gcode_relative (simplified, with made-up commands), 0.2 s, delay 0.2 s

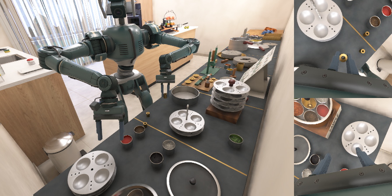R 575 -382 934, 37 -29 -88, -62 -78 0, 76. L 435 21 902, 31 -29 -91, -66 -75 1, 21. Base. Camera 1002 -474 1350, -72 46 -52, 57 82 -7

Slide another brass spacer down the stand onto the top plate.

T2 G91 G1 X43.2 Y1.4 Z14.5 A0.3 B-0.1 C7.2 S0.2
